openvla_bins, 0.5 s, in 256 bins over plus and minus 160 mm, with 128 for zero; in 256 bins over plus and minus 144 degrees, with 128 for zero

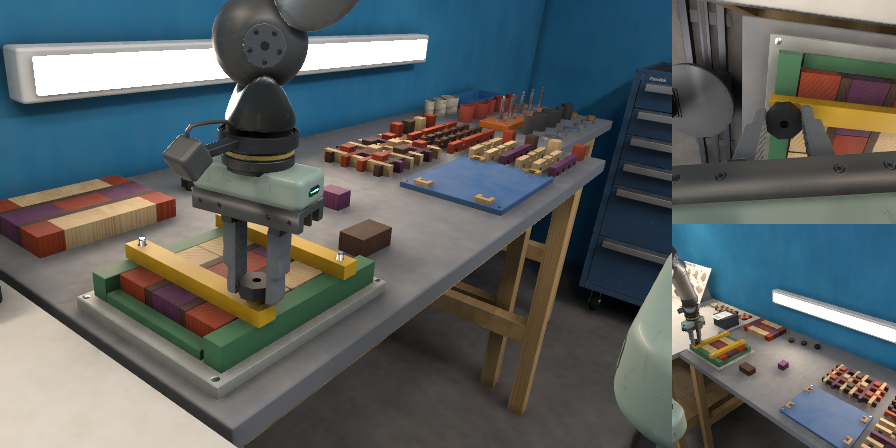R -77 57 548, -7 92 38, -90 -22 37, 32. Base. Camera 351, 7 -92 -38

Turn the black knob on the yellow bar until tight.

128 127 128 124 181 149 0 128 128 128
